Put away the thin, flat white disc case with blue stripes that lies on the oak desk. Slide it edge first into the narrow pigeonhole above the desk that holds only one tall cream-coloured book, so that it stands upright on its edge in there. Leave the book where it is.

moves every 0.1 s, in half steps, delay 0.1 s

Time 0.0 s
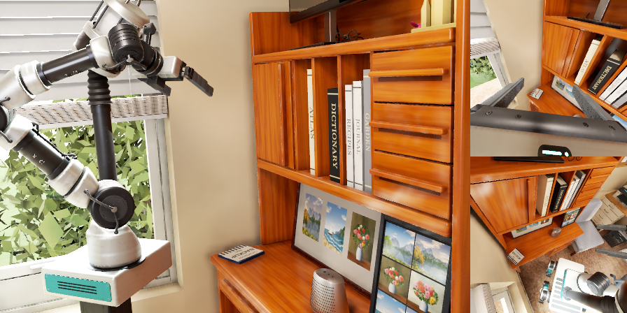C510 R469513586540543581589504454128e359515526

hold
R502506499499502502500
R508516500500506506500
R519536501498510515500
R529558500497516524500
R537576500495520533500
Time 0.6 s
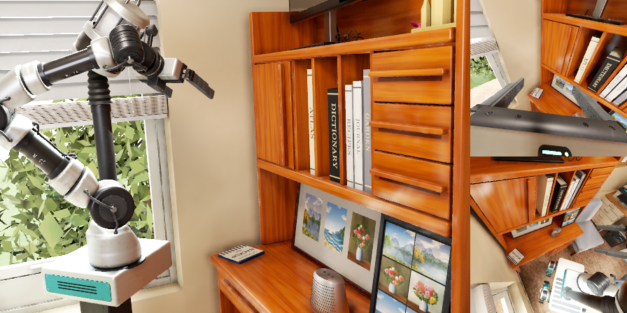C510 R470515586541545579587507451128e359515527

R544590502492524538500e526466540
R546598501493522542500
R551606502492520544500
R551610504492516546500
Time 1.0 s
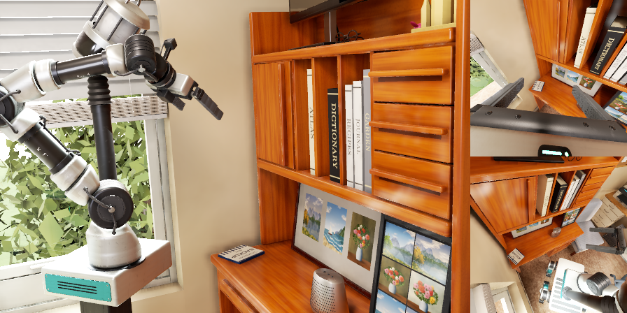C510 R477529586540556573578521441128e363510534

R552614508492512546500
R553618512492508546500
R553622516494502545491e630444525
R552624522494496543500
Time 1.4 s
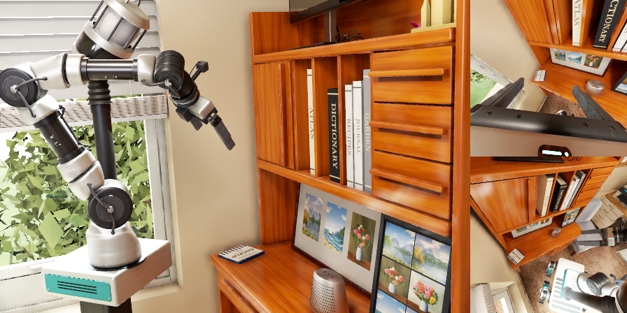C510 R486548587529568567565538434128e377500540

R551624527495490541494
R549622534496486537500
R546622543499482532494
R540618551499478525500
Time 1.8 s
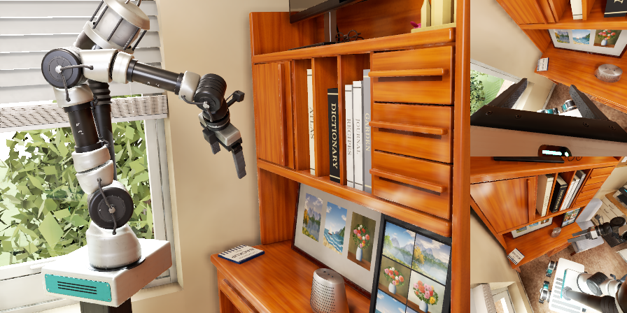C510 R495571593505575566556552436106e411491549

R536616560500474521494
R532612568500472515500
R528610575501470510493
R524608583501472504500
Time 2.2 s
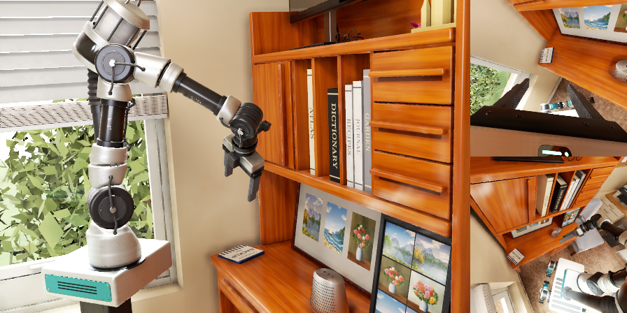C510 R501588601488575565558558443101e432493557

R519604588500472500494
R515600594500474494500
R512596599499476490493
R509594602501478487500e560542562
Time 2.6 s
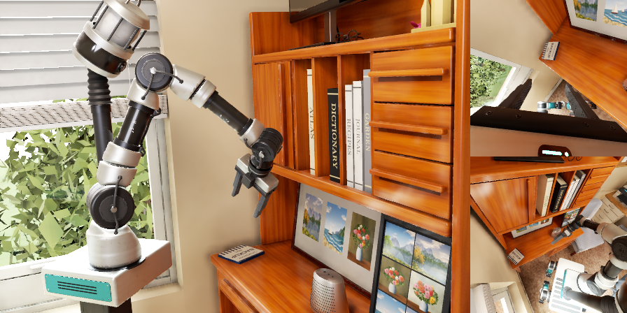C510 R504606616476575562566560454088e451500567

R506592607499480484494
R504590607499482482500
R501586610498482480494
R501582612500486477500
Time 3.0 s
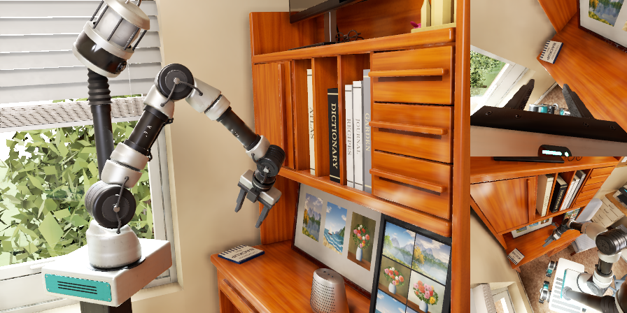C510 R505623635474577558577553464069e462509580

R499580613499488475493
R498578615499490473500
R496578616499492473500
R495576618499494473500
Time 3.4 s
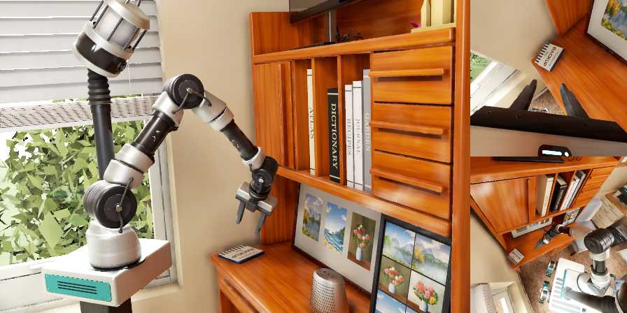C510 R504635652479580556585543469062e465514587

R492574617498496471500
R493572619498496471500
R493570619497498470497e493550571
R493570621499500469497e492554573
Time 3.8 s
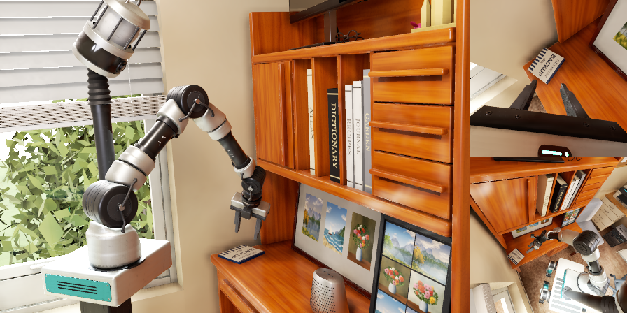C510 R503648671490583554592529472062e466521598

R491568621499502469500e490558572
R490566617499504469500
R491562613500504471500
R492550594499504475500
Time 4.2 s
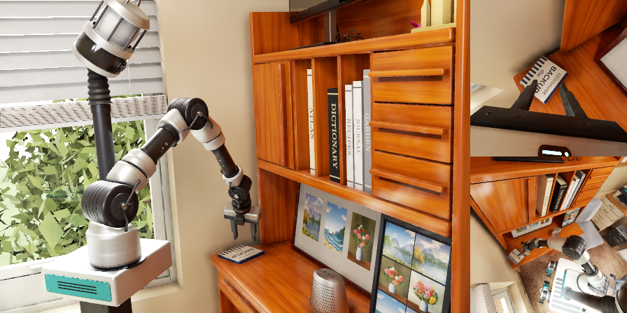C510 R501660692504584554595513473059e464531611

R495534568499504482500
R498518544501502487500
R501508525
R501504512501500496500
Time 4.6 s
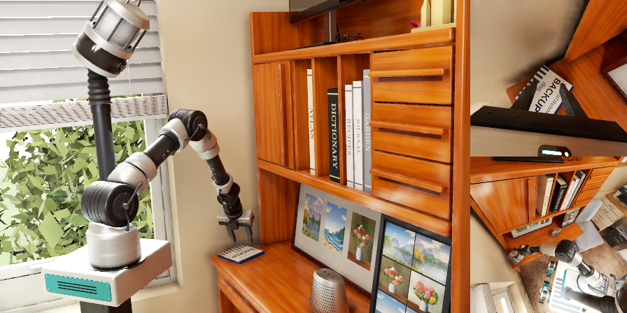C510 R499667704515584553596502471059e463539618

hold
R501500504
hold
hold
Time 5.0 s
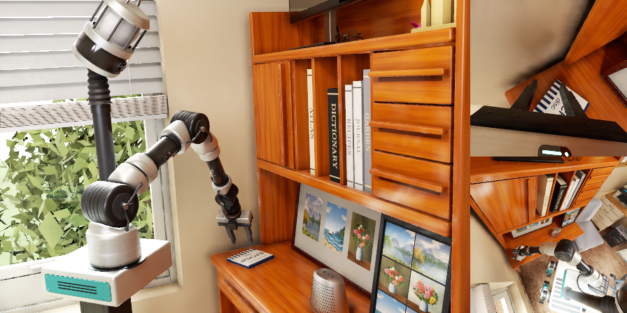C510 R499668706516583553596500471059e464540618

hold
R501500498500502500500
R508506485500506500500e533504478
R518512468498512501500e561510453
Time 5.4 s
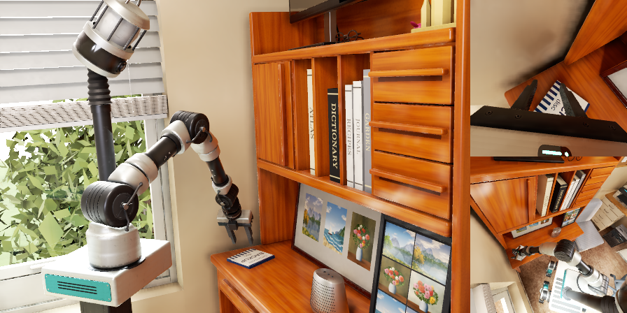C510 R499668706517583553595500470059e464541618

R532520447498518501500e586520429
R538524437499524502500e587524425
R537528439499522502500e571528436
R530530452498518501500
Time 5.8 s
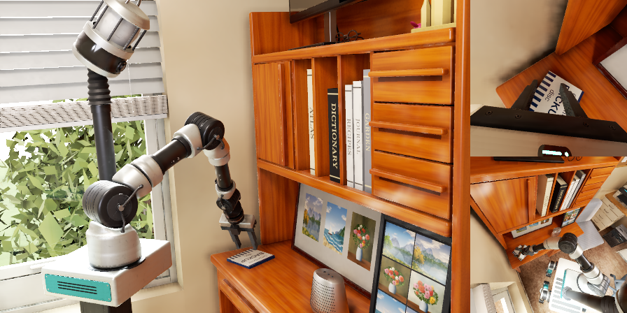C510 R505671698522584550592500460059e475543609

R518530470498512501500
R510526485
R503518495
R501512498500500500500
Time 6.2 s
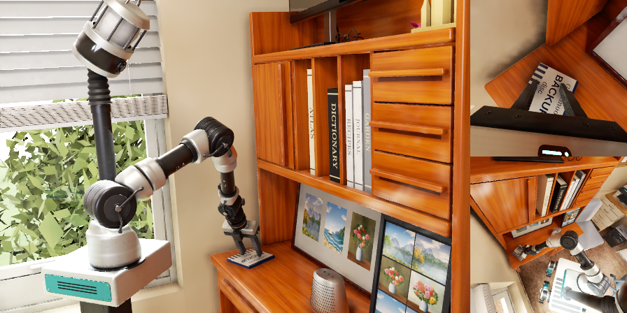C510 R508675693525584548589500454059e482547603

hold
hold
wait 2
R497512497
R490512495498498501500
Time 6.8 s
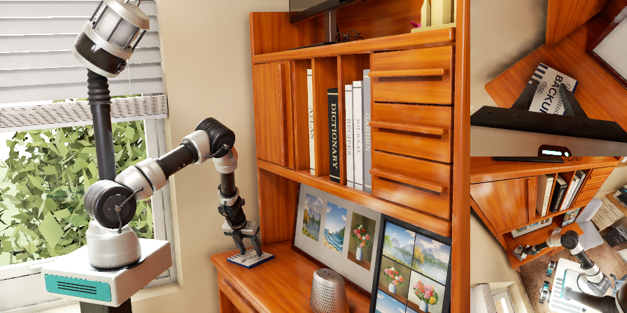C510 R508675693525584548589500454059e483548603

R481512493498494501500
R459512487498488501500
R439512482498484501500
R417512478498478501500
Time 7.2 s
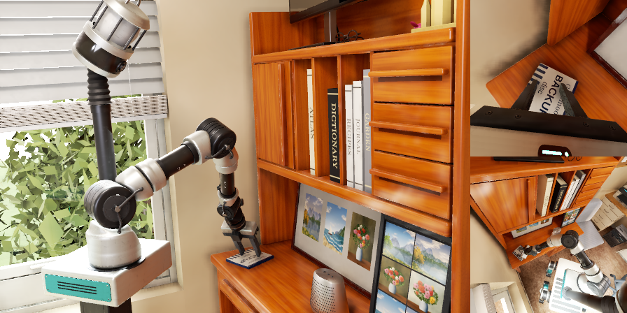C510 R506675692524584549590500456059e484548601

R406512477499476502500
R406512477497476503500
R415512479497478503500
R435512483496482501500
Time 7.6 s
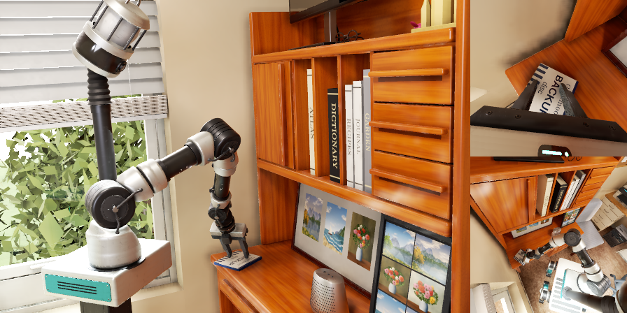C510 R493675689518583552594500467058e488548596

R454512486
R470512490498492501500
R479512493
R486512496
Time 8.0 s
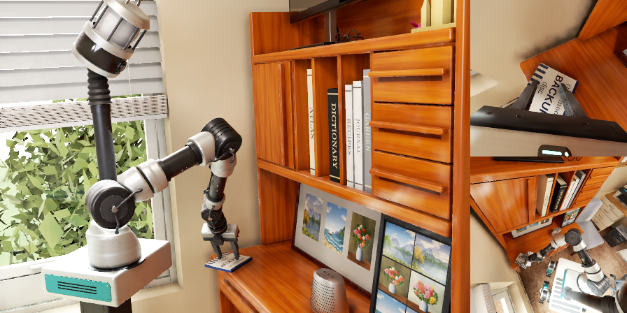C510 R485675687515583553597500474058e488548595

hold
R491512496497498503500
R491512496
hold
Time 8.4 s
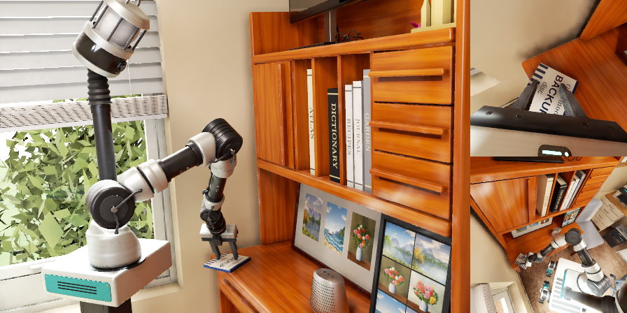C510 R484675687514583553597500475058e489549594

hold
R493506496
R491498496498498501500
R486486494496496495500
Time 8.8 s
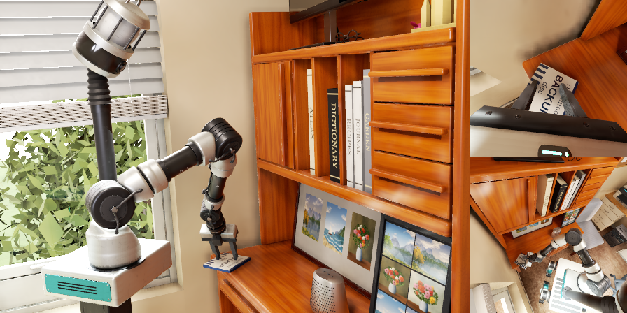C510 R483675687514584553597500475058e488548594

R479478492496496485500
R469474488494494473500
R458480485495492462497
R455484482495490456500
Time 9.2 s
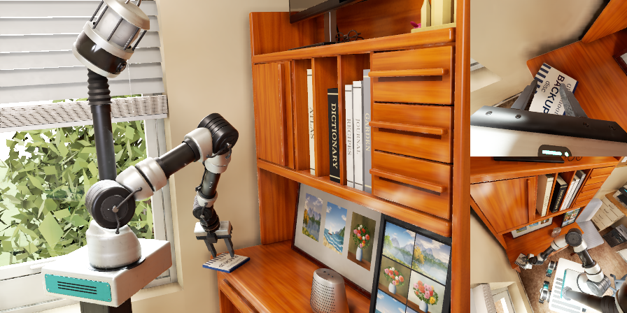C510 R480672685520583552597490478059e486545596

R451486481494488452496
R453486482494488452500
R455490482492488450496
R460492483492490450500
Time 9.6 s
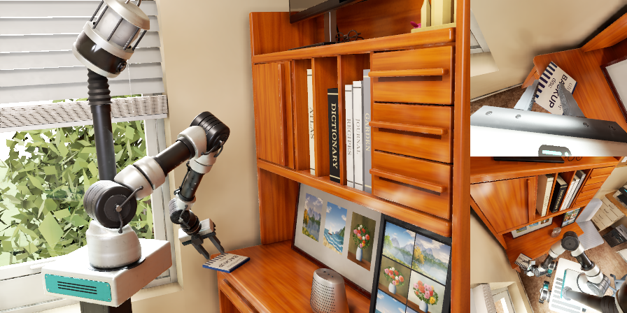C510 R472670682538577552592464485048e479544605

R462494484492492450496
R464496483492492450500
R466500483492492450500
R468504484490494451500e414550585
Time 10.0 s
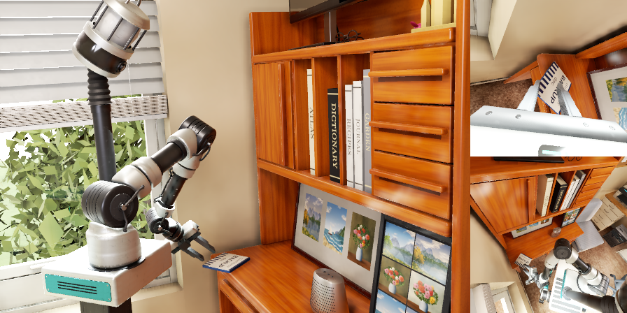C510 R465669679556565551579439492044e469547618

R471506486490494451500
R473510487489496449500
R475514484487496449497
R477520486487498449497
